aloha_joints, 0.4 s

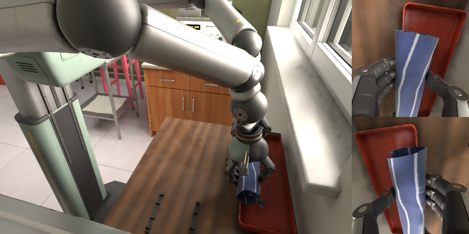R joints 100 11 -126 74 -52 12 -26, 653 -79 81, 15 7 -99, -99 -4 -15, 39, tips 0 -31 144, 23 27 146, 0 26 147, -23 29 147. L joints 97 15 -120 76 -57 7 -24, 647 94 79, 16 -6 -99, 99 6 15, 39, tips 0 31 145, 23 -26 146, 0 -25 146, -23 -28 147. Torso joints 754. Base. Camera 609 -531 557, -28 78 -55, 94 33 -2
[1.699, 0.270, -2.089, 1.323, -0.999, 0.116, -0.421, 0.31, 0.000, 0.031, 0.145, 0.023, -0.026, 0.146, 0.000, -0.025, 0.146, -0.023, -0.028, 0.147, 1.749, 0.199, -2.199, 1.289, -0.904, 0.215, -0.454, 0.31, 0.000, -0.031, 0.144, 0.023, 0.027, 0.146, 0.000, 0.026, 0.147, -0.023, 0.029, 0.147, 0.754, 0.000, 0.000, 0.000]

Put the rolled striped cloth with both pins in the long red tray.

[1.611, 0.186, -2.130, 1.102, -0.941, 0.164, -0.512, 0.17, 0.000, 0.020, 0.143, 0.023, -0.023, 0.146, 0.000, -0.019, 0.145, -0.023, -0.020, 0.145, 1.622, 0.125, -2.184, 1.043, -0.900, 0.239, -0.574, 0.19, 0.000, -0.020, 0.142, 0.023, 0.023, 0.146, 0.000, 0.021, 0.146, -0.023, 0.022, 0.145, 0.755, 0.000, 0.000, 0.000]
